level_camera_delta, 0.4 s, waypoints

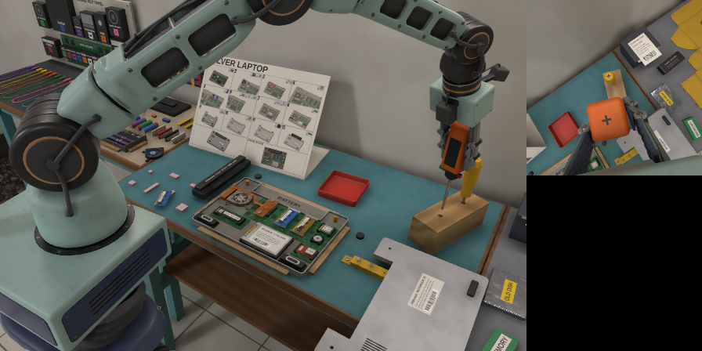R 403 476 763, 27 94 21, 57 1 -82, 41. Base. Camera 709, -1 56 83, 100 2 0

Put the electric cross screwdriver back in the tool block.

R500511498500500500491 B500500500
